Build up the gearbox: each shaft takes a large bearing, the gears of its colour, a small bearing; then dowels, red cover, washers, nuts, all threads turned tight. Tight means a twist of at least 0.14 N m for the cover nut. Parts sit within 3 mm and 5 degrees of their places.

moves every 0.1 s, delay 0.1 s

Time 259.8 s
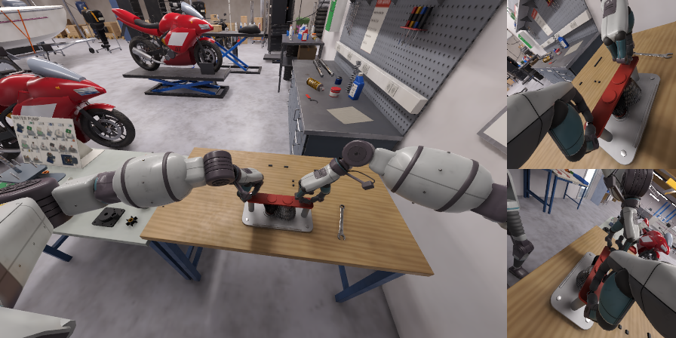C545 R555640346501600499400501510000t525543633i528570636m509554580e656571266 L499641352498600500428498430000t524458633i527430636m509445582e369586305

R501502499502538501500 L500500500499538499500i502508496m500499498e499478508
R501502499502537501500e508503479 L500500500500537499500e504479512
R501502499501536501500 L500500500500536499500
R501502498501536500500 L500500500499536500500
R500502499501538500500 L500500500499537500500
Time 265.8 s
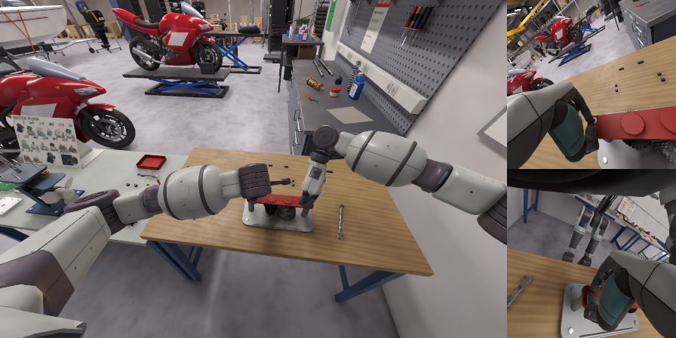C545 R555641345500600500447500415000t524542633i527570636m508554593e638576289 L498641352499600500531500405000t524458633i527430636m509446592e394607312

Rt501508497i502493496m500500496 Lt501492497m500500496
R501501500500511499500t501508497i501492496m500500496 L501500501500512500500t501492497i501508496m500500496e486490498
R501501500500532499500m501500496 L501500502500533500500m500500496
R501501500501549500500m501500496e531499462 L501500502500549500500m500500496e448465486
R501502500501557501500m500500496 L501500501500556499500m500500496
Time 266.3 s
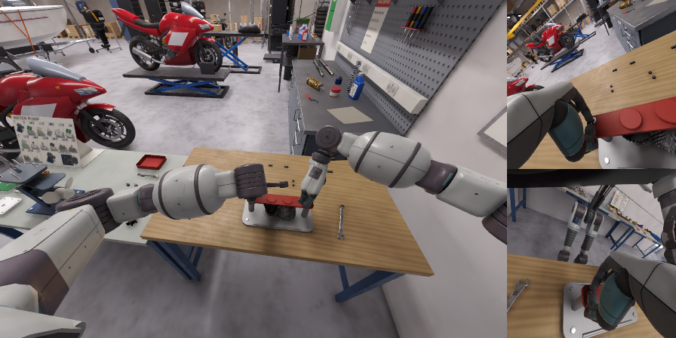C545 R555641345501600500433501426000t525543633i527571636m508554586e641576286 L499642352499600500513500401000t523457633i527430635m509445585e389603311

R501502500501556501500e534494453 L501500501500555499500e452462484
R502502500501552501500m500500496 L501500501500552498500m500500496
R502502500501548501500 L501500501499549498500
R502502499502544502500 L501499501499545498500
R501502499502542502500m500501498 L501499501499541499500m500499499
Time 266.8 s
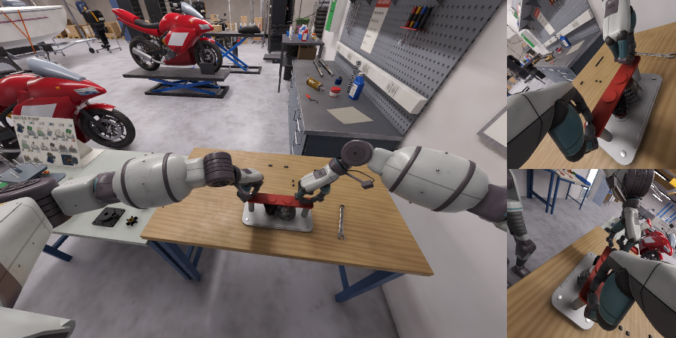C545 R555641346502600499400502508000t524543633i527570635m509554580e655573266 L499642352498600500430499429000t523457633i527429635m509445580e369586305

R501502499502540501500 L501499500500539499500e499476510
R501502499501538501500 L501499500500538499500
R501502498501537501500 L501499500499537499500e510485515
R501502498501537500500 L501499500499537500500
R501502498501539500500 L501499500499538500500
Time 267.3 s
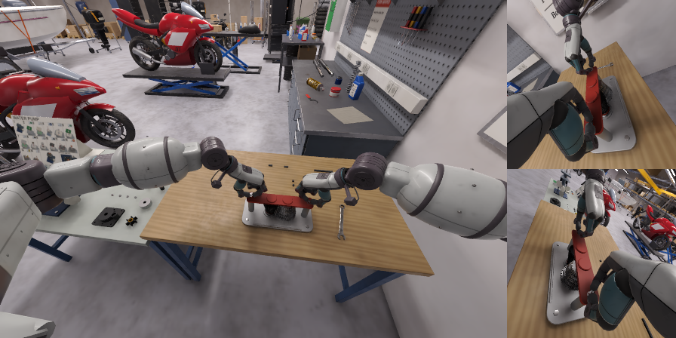C545 R556641346501600499427501569000t524543633i527571636m509555579e661572255 L499642352499600501401499489000t523457633i527429636m509444579e369576310

R500502499502540500500 L501500500499539500500
R500502499502543500500 L501500499499542501500
R500502498501548500500 L501500499500548501500
R500502498501552500500 L501500499500552501500
R500502499501555499500e466537537 L501500499500555501500
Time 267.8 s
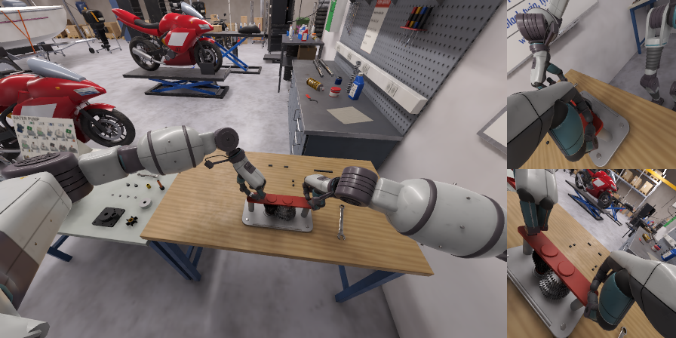C545 R556641346500600499490501600000t524543633i527571636m509555579e657582257 L500641352500600500418500557000t523457633i527430635m509444579e382578319

R500502499501550498500 L500500499500550502500
R499501499500532498500 L500500500500531502500
L500500500
hold
R499501500500500499500 L500500500500500501500
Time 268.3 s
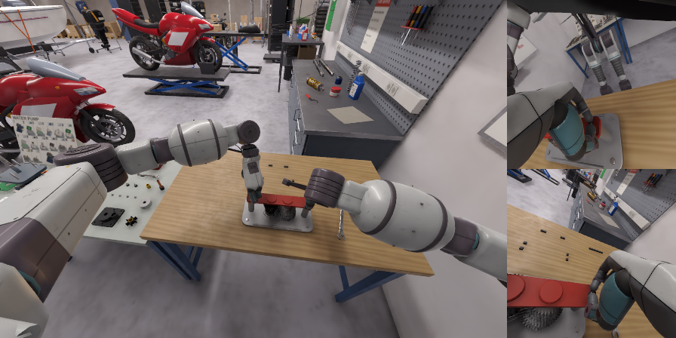C545 R556641345500600500553500585000t524543633i527571636m509555579e645595268 L500641351501600500469500595000t524457634i527430635m509444579e398579328

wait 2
Li501507497
Rt501503499i501497499 Lt501496498i501503498
Rt500499500i500501500 Lt500501500i500499500
hold
Lt500501500
R500501500t500498500i500502500 Lt500502500i499496500m500501503
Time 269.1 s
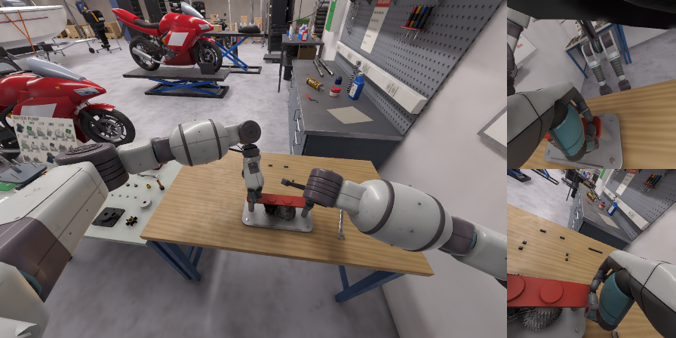C545 R556641345501600500553500585000t524542633i527571636m509555579e644595269 L500641351500600500469500595001t524458634i527429635m509444579e398579329

Rt500497500i499502500 Lt500504500i499494500m500500507
Rt500496500i499504500 Lt500502500m500500507
Rt500498500i499504500m500499506 Lm500500508
Rt500500501m500498509 Lm499500507
R500500500500499500500m500498509 L500500500500499500500m499501505
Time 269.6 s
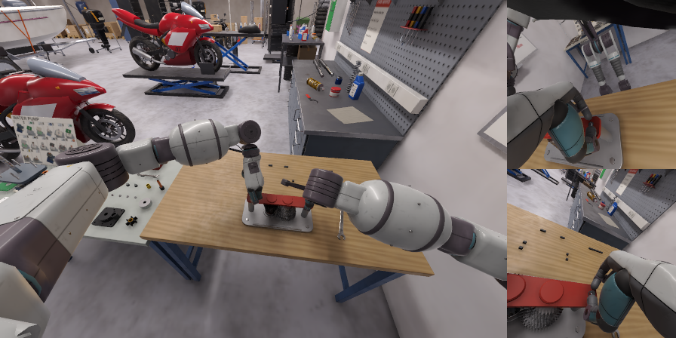C545 R556641345501600500553500585006t524539633i526576636m509555580e644595269 L500641351500600500469500595006t524461634i526423635m509445587e398578328

R500500501500484500500t500501500m500500507 L500500501500484500500m500500503
R500501501499464500500m500501505e528473474 L500500501500463500500e469501483
R500500501499449500500 L499500501500449500500m500500501
R500498500500445501500 L499499501501445499500
R500499500500448502500 L498500500500449498500e455498471
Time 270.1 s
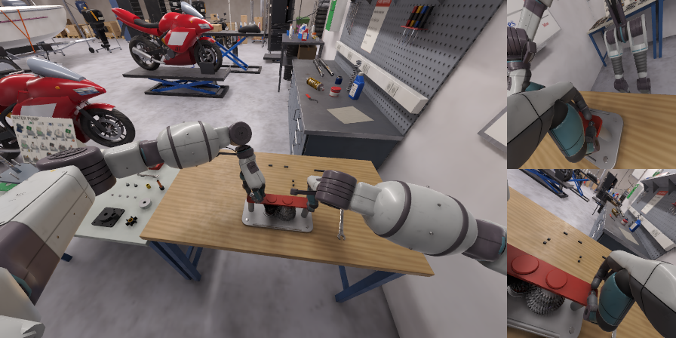C545 R556642345502600499515501599005t524539633i526577636m509554592e652587262 L500641352498600500434499575006t524461634i526423635m509446592e389579323

R500500501500454503500 L499500501500454498500
R500500502499458502500m500500501e512474491 L499500502501458498500
R500500501499460502500 L500501501501460498500
R500498501499462502500e504479505 L499499500501463498500e478503479
R499499500499464502500 L499500499501464498500
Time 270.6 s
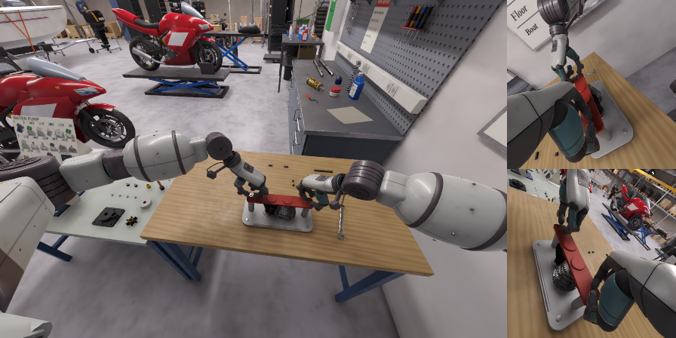C545 R556641346502600500440501580005t524540633i526577636m509554593e660574254 L499642352498600500400498506006t524461634i526423635m508446593e372577312

R499499501499464502500 L499500499501464499500
R499500501499464501500e494496517 L499500500501464499500
R500500501499463501500 L500500500501463499500
R499500501498461500500 L500500500501461500500
R499499500498457500500 L500500499501457500500
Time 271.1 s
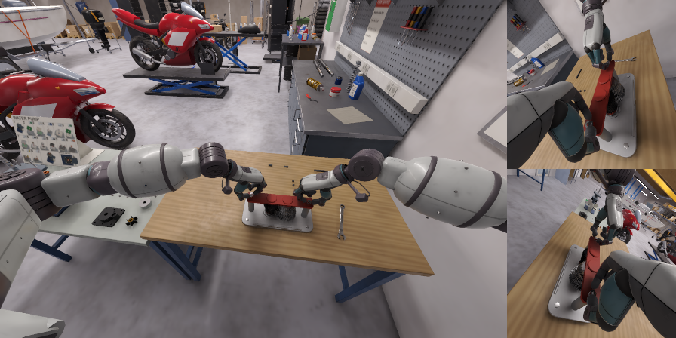C545 R555641346501600501405501530005t524540633i526577636m509554593e659570261 L499642352499600499416499446006t524461634i526423635m508446593e367581306

R498500500498453500500 L500500499502453500500
R498500500498448500500 L499501500502448500500
R498500500498445500500 L500500499501445501500e544536516
R499500499498443499500 L500500499501443501500
R500499499498448499500 L501499499501448502500e557533519
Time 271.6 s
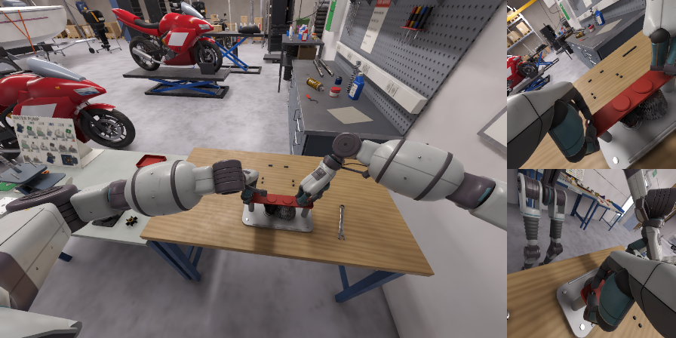C545 R555641345500600501413500450005t524540633i526577636m509554593e647575278 L498642352501600499482499402006t524461634i526423635m508446593e379597307

R500499499498466499500 L501500498501466502500
R500499500499486498500
hold
hold
Ri500499499
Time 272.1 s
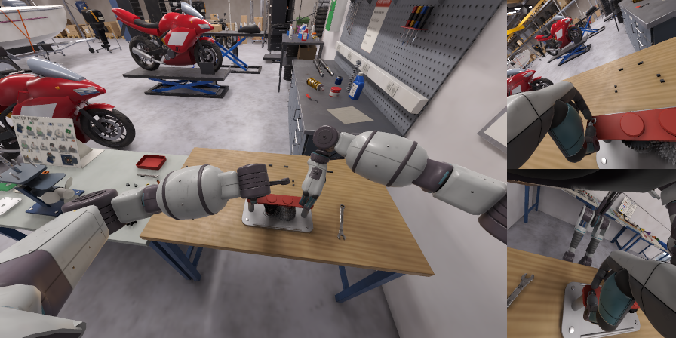C545 R555641345500600500447500415005t524540633i526577636m509554593e638575289 L498641352500600500531500405006t524461634i526423635m508446593e393606312

Rt500504500i501495499 Lt500496500i500504500
Rt500505500i501495500 Lt500495500i501505500
Ri500495500 Lt500495500i501505500
Rt500498500i500495500 Lt500501499i500505500
Ri500495500 Li500505500
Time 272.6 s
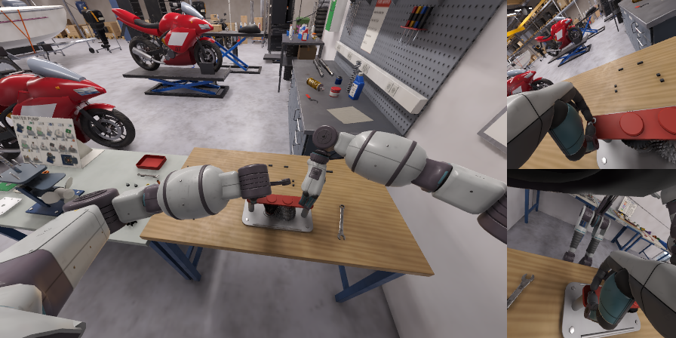C545 R555641345501600500447500415000t524543633i527572635m509554593e638575289 L498641352500600500531500405001t524458634i527428635m508446593e394606312

Rt500501499i500499499 Lt500500499i500501500
Rt501506498i501498498m500500497 Lt501496499i501502498m500500499
Ri501497497m500499496 Li501502498m500500497
Ri501495498m500499496 Lt501495498i501503498m500501496
Rm500500496 Li500504498m500500496
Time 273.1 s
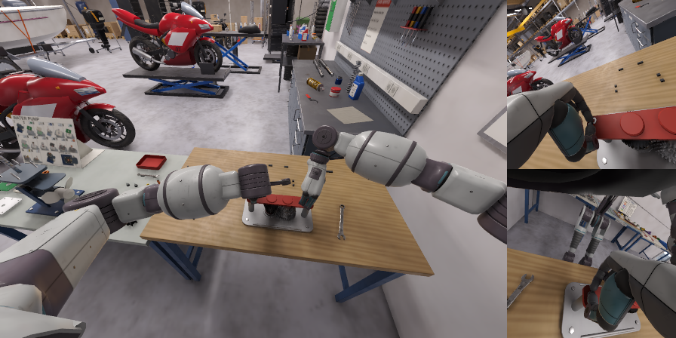C545 R555641345501600500447500415000t524543633i527571635m509554590e638575289 L498641352500600500531500405000t524458633i528430635m508446591e394606312

R500500500500514500500t501505498i501494497m500500496 L500501501500513500500t500494498m500500496
R500500501500535500500t501506498m500500496e521500475 L501501501500535500500t501494498i501505498m500500496e463476491
R500500501501551500500 L500500501500551501500t502493498m500500496
R500500502501556501500t500507497i501493496m500501497e535497455 L500500501500557500500
R501501501501555501500 L500500501499555499500t502492496i501506497m500499497
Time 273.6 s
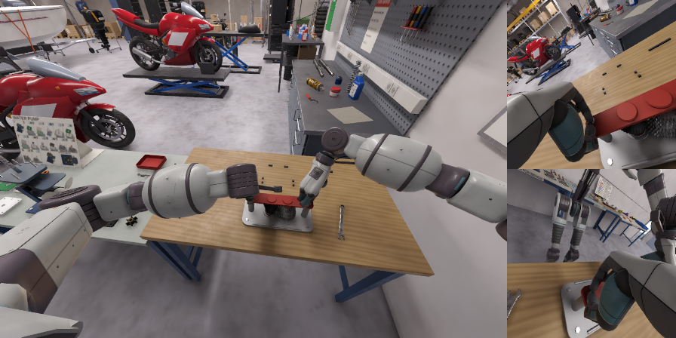C545 R555641345502600499419501442000t524542633i527570636m509553584e645575282 L499642352498600500492500400000t524458633i528430635m508446585e383599310

R501501501501552501500t501509497i502492496m500501497 L500500501499552498500e464464488
R501501501502548501500 L500500501499548498500t502491495i501508496m500499497
R501501501502544502500i501492496m500501497 L500500501500544498500
R501501500502541502500 L501500501499541499500
R501501500502539501500 L501499501499539499500t502491496m500500498e500476510
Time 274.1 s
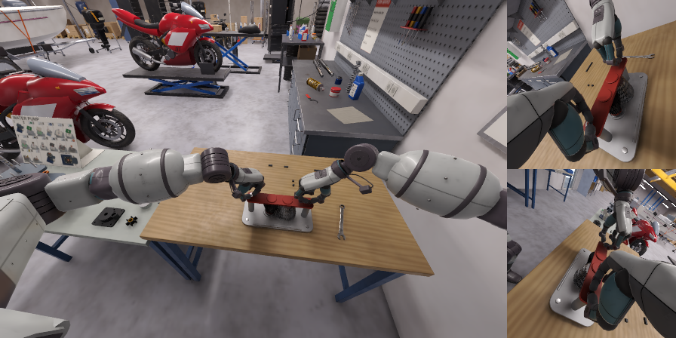C545 R555641346502600499403502524000t524543633i528570636m509555580e657572263 L499642352498600500419499441000t524458633i528430635m508445580e368583306

R501501500502538500500 L501499501499538499500
R501501500501538500500 L501499501500537499500
R501501500501538500500 L501500500499537500500e515495516
R501501500501539500500 L501500500499539500500
R501501500502540500500 L501500500499540501500e526508518
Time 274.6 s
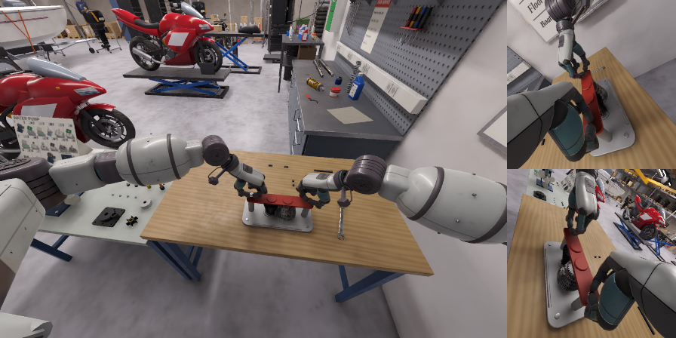C545 R556641346501600498438502578000t524543633i527570636m509556579e661573255 L500642352499600501400499503000t524457634i527430635m509445579e371576312

R501501499502543500500 L501500500500543501500
R501501499502548500500 L501500500500548501500
R501501499501553499500 L501500499499553501500
R501501499501556499500 L500500499499556501500e549498531
R500501499501549499500 L501500499499549501500
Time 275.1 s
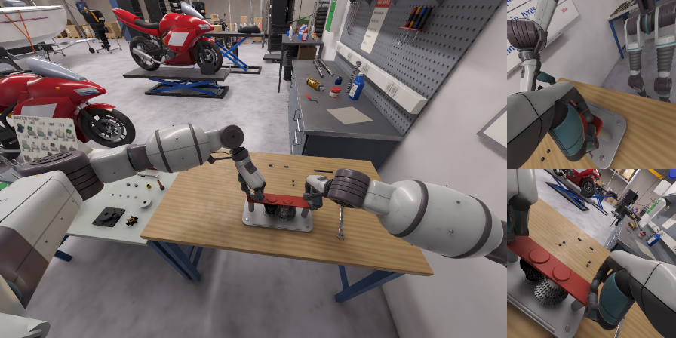C545 R556641346499600499511501599000t524543633i527571636m509556579e654585260 L500642352500600501431499572000t524457634i527430635m509445579e387580322

R500501500501529498500 L501500500499529502500
R500501500500511498500 L501500500500511502500
hold
L500500500
Rt500506497i501493496 Lt501492496i501506497
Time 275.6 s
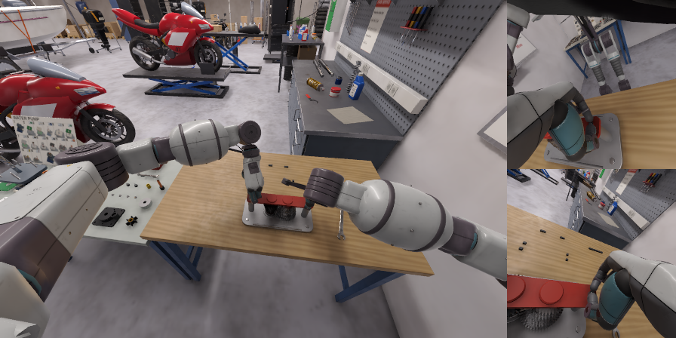C545 R556641345500600500553500585000t524543633i527571636m509556579e645595269 L500641351500600500470500595000t525458634i528430635m509445579e399578329

Rt500502499i500497499 Lt500497498i500503499
Rt500499500i500501500 Lt500501500i500499500
hold
Rt500499500 Lt500501500
Rt500498500i500502500 Lt500502500i499496500m500501503
Rt500497500i499503500 Lt500504500i499494500m500500507
Rt500495500i499504500 Lt500502500m500502509
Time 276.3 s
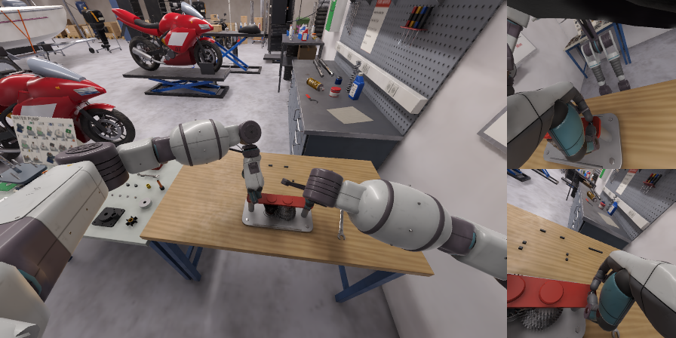C545 R556641345500600500553500585002t524541633i527572636m509556579e644595269 L500641351499600500469500595003t524459634i527427635m509445580e399578329

Rt500498500i499504500m500499505 Lm500501509
Rt500501500m500498509 Lt500499500m500500507
R500500500500498500500i500501499m500498509 L500500500500498500500
R499500501500482500500t500501500m500500507e515485489 L500500500500482500500
R499500501500462500500m499501505 L500500501500461500500e466502482
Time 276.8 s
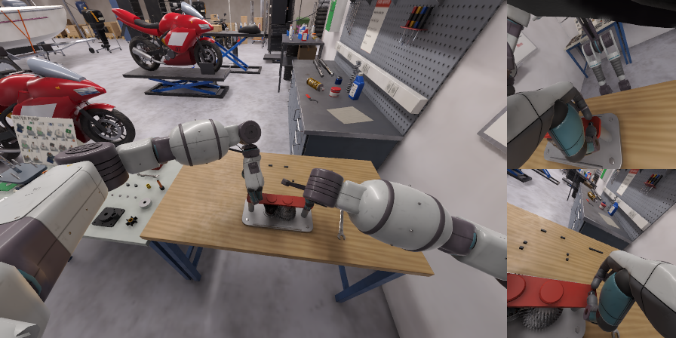C545 R556641345501600500551500586005t524540633i526577635m509553588e645595269 L500641351499600500467499594005t524460633i527423635m509446592e398578329

R500500501499448500500 L499500501500448499500m500500501
R500499500499445501500 L498499501501445498500e452499470
R500499501500449502500m500500501 L499500501501449498500
R500499501500454503500 L499500501501454498500
R500501501499458502500 L500501501500458498500
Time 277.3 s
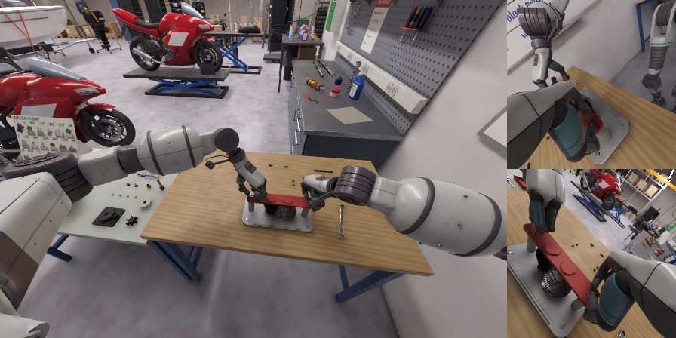C545 R556641346503600500470501595005t524539633i526577635m508554592e658580257 L500641352498600500408498538005t524460634i527423635m509446593e380578318

R501499502499461502500e507478498 L499500501500461498500
R499499501499463502500 L499499500501463498500
R499498501499464502500e501482510 L499499500501464498500e484505483
R499500500499464502500 L499500499501464499500
R500500501499463502500 L499501500501464499500
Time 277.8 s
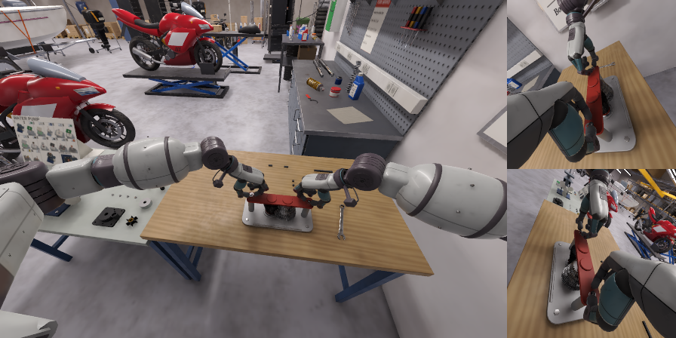C545 R555641346502600500418501557005t524539633i526577635m508554593e660571257 L499642352499600499404499474005t524460634i527423635m509446593e369578309

R499500501499463501500 L499500500502464500500
R499499500499460500500 L500501499501461500500
R499499500498457500500 L500500499501457500500
R498500500498452500500 L500500499501452500500
R498500500498448500500 L499500500502448501500e533532511
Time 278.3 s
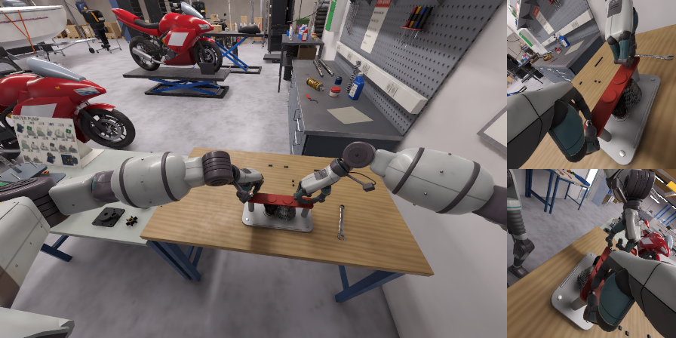C545 R555641346500600501400501492005t524539633i526577635m508554593e655572267 L499642352500600499441499419005t524460634i527423635m509446593e369587305

R499500499498445500500 L500501499501445501500
R499499499498443499500 L500500499501443501500e555537520
R499500499498449499500 L500501498501449501500
R499499500499468498500 L501499498502468502500
R500498500499488498500
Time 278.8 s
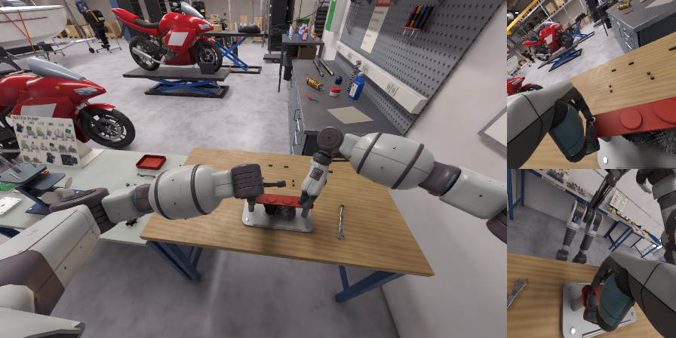C545 R554641344499600500443500418005t524539633i526577635m508554593e640575286 L498642351502600499526499404005t524460634i527423635m509446593e389603310

R500499499 L500499499
L500501499500500502500
hold
hold
hold
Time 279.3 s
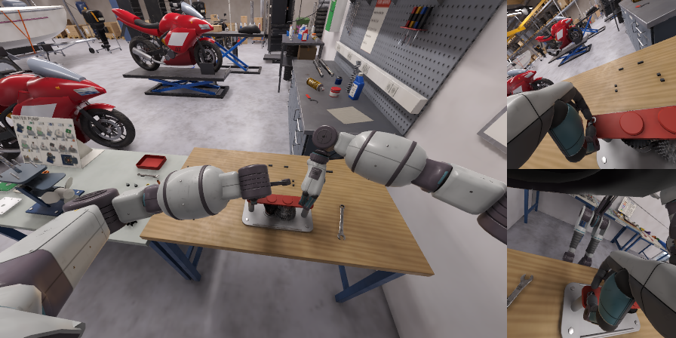C545 R554641345500600500447500415005t524539633i526577635m508554593e638575289 L498642352500600500531500405005t524460634i527423635m509446593e394606312

R500500501 L500500501
hold
hold
Rt500501500 Lt500499500i500501500
Rt500504500i500496500 Lt499496500i500504500
Rt500505500i501495500 Lt500495500i501505500
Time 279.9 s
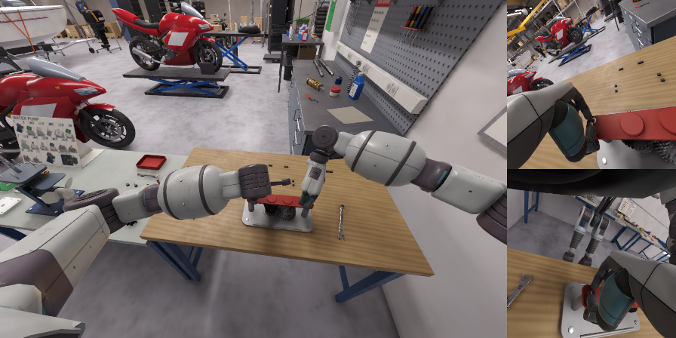C545 R554641345501600500447500415005t524540633i526577635m508554593e638575290 L498642352499600500531500405004t524460633i527424635m509446593e394606312

Rt500504500i501495500 Lt500501500i501505500
Rt500499500i501495500 L500500500t500501499i500505500
R500501500i500495500 Li500505500
Rt500500499i500499499 Li500502500
Rt500504498i500497498m500500499 Lt500497499i500502498m500500499
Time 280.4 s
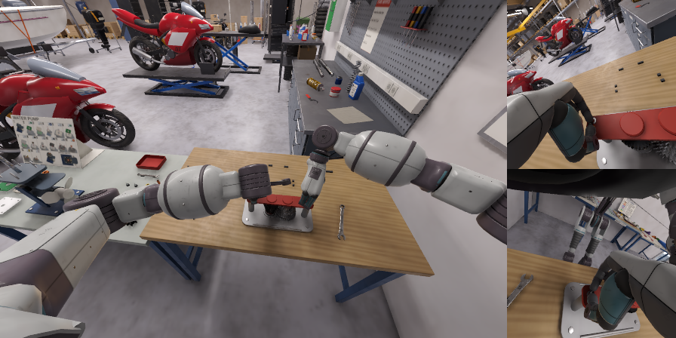C545 R554641345501600500447500415000t524542633i527570636m508554593e638575290 L498641352499600500531500405001t524459633i527431636m509446593e394606312

Rt501507497i501495496m500499496 Lt501496499i501502498m500500497
Rt501508497i501493496 Lt501495499i501503498m500500496
Rm500500496 L500500500500501500500i501504499m500500496
R501500500500515500500t501508497i501492496m500500496e510498489 L500500501500516500500t501495498i501505498m500500496e482487497
R501501500501537500500m500500496 L501500501500537500500t501494498m500500496
R502501500501552500500i502492496m500500496e533498458 L500500501500552500500i501506497m500500496e446463484
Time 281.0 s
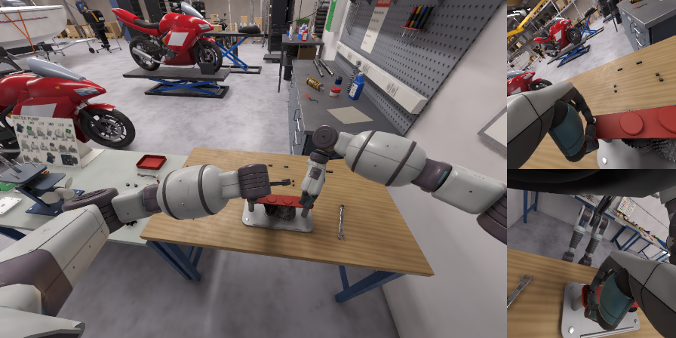C545 R554641345501600500437500423000t524543633i527571635m508554586e642575285 L499641352499600500518500402000t524459633i528431635m509446587e388601311

R502501500501557501500 L500500501499556499500t501492497m500500496
R502501500501555501500m501500496 L500500501499555499500i500507497m500500496
R502501500501551501500e529493456 L500500501500551498500t501491496e465466488
R502501500501547502500m500501497 L500500501500547498500i501508496m500499498
R502501499502543502500 L499500501499543498500m500499498
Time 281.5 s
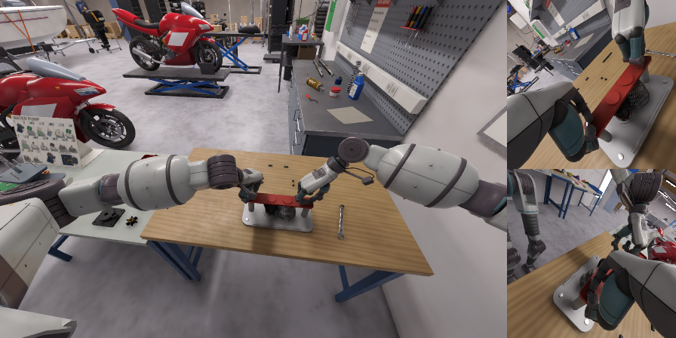C545 R555641346502600499400502495000t524543633i528571636m509554581e653574269 L499642352498600500439499421000t524458634i527430636m509446581e371588306

R502501499502540501500 L500500501499540499500
R501501499501539501500m500501499 L500500501500538499500e500477509
R501501499501538501500 L500499501500537499500
R501502499501537500500 L500499502499537500500
R501502499501537500500 L500500501499537500500
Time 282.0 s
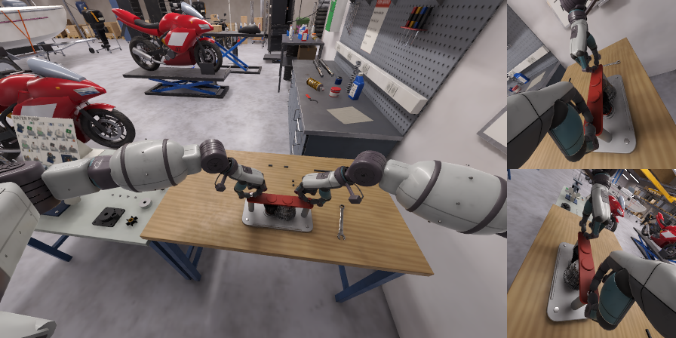C545 R556641346501600499420501560000t524544633i528571636m509555579e660571257 L500642352499600501403499478000t524458634i527430636m509445579e368576309

R501502499501539500500 L500500501499538500500
R501501499502540500500 L500500501499540500500
R501501499502543500500 L500500501499543500500
R500502499501548500500 L501500501500548501500
R500501499501553499500 L501500500500553501500
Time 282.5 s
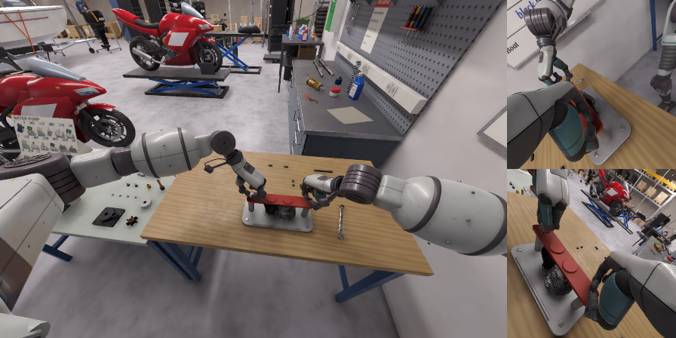C545 R556641346500600499475501597000t524544633i528571636m509556579e659579255 L500642352500600500410500544000t524458634i527430636m509445579e379578317

R500501499501556499500e465538538 L501500500500556501500e550499531
R500501500501549499500 L501500500499549501500
R500501500501530498500 L501500501500529502500t502490495m500499499
R500501501500511498500 L501500501500511502500
hold
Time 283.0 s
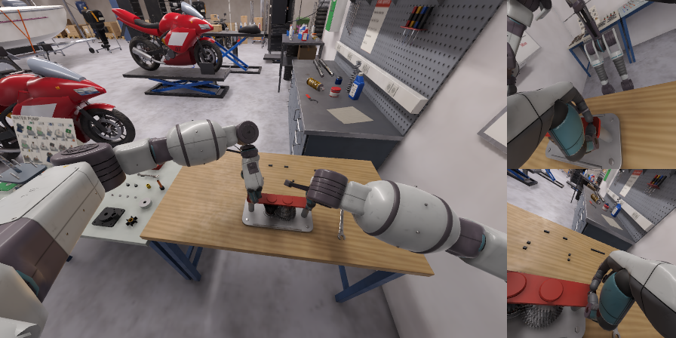C545 R557641345499600500551500586000t524543633i528570636m509556579e646594268 L500642351501600500468500595000t524458634i527430636m509444579e397578328

R500501501
Rt502507498i501493496 Lt501492496i502507497
Rt500503499i500497498 Lt500497499i500503499
Rt500499500i500501500 Lt500501500i499500500
Li499499500
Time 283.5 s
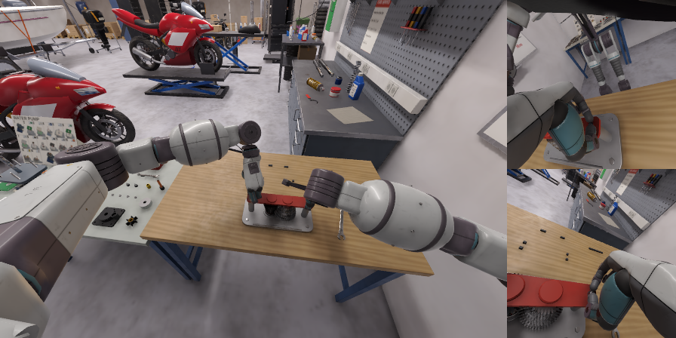C545 R557641345500600500553500585000t524543633i528570636m509556579e645594269 L500642351499600500469500595001t525458634i528430636m509444579e399578329

Rt500499500 Lt500501500i500498500
Rt500498500i500502500 Lt500502500
Rt500497500i500503500 Lt500503500i500497500
Rt500496500i499504500 Lt500504500i499496500
Rm500500501 Lt500502500i499495500m500501505
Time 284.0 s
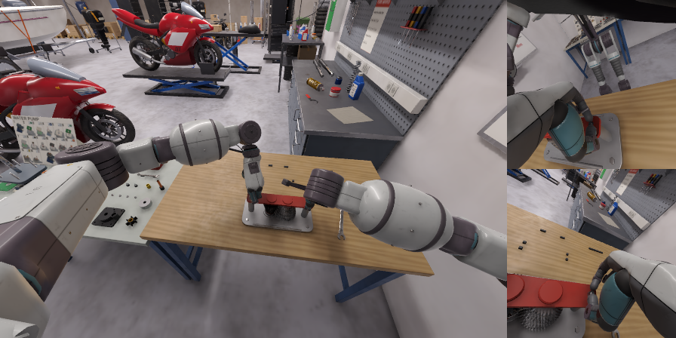C545 R557641345500600500553500585003t524541633i528573635m509556579e645594269 L500642351499600500469500595004t524460634i527428636m509444579e399578329

Rt501500500i499503500m500499507 Lt500500499m500500507
R500500500500499500500m500498509 L500500500500498500500t500498500m500500507
R500500501500483500500m500499509 L500500500500482500500t500498500m500500507
R499501501499462500500m500500507e529472473 L500500501500462500500m500501506e466502481
R500500501499448500500 L498500501500448499500m500501505
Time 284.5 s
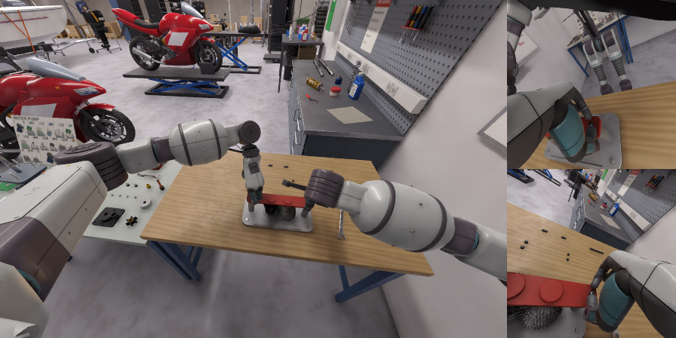C545 R556641345500600500546500589006t524539633i527577636m509554588e646593267 L500642351499600500462500592007t524461634i526423636m509444587e397578328

R500499500500445501500 L498499501501445499500m500500502e451498470
R500499500500448502500 L499500500500449498500m500500502
R500499500500454502500 L500499501501454498500
R500500502499458502500m500500501e511475491 L500500502501458498500e468494477
R500500502499461502500 L499501501501461498500
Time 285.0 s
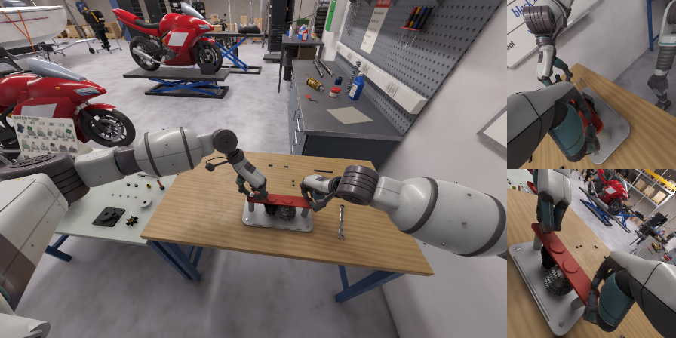C545 R556641346502600500463501593006t525539633i527577636m509554592e659578255 L500642352498600500405498531006t524460634i526423636m509445593e377578316

R500499501499463502500e504480505 L499500501501463498500e479502481
R499500500499464502500 L499500499501464498500
R499499501499464502500 L499500499501464499500
R499499501499463502500e493496518 L499499500501464499500
R500500500499463501500 L500500500501464499500
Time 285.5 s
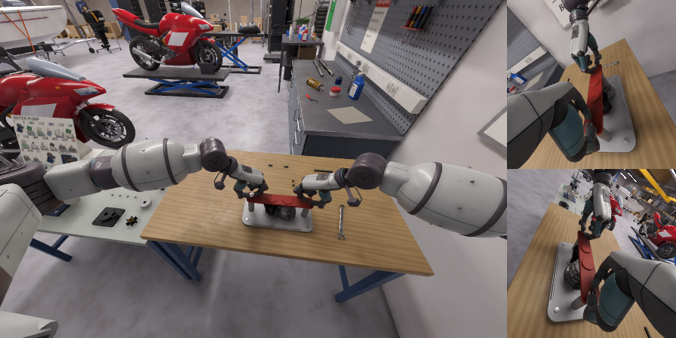C545 R556641346501600501414501552006t525539633i527577636m509554593e660570258 L499642352499600499405499468006t524460634i526423636m509445593e368578308

R499500500499460500500e485513524 L500501500501461500500
R499499500498457500500 L499500500501457500500
R498500499498452500500 L500500499501452500500
R499500500498448500500 L500500500501448500500
R498500500498444499500 L500500499501445501500e546537517
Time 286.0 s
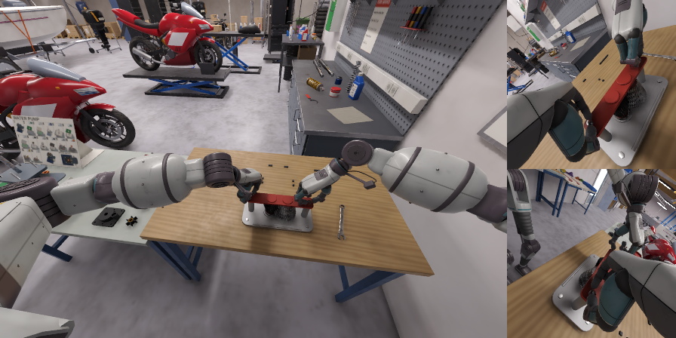C545 R555641346500600501401500484006t525539633i527577636m509554593e653575270 L498642352500600498449499414006t524460634i526423636m509445593e371589306

R499500500498443499500 L500500499501443502500
R499499500499449499500 L500499499501449502500e556533518
R499499499499469498500 L501500498501468502500
R500498499499488498500
R500500498
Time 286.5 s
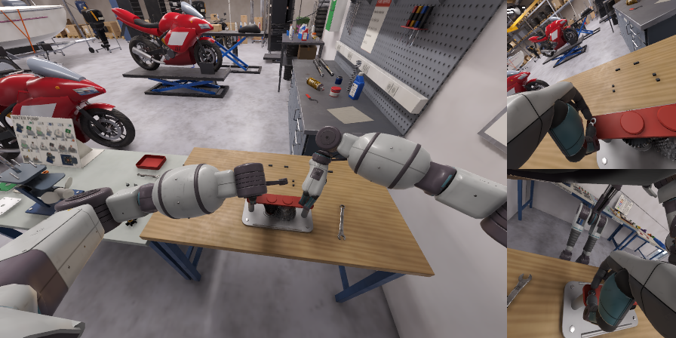C545 R555641345499600501446500416006t525539633i527577636m509554593e639577287 L498642352502600499529499404006t524460634i526423636m509445593e392605311

hold
hold
hold
Rt500502501i500497500 Lt500498500i501503500
Rt499505501i500495500 Lt500495500i501506500
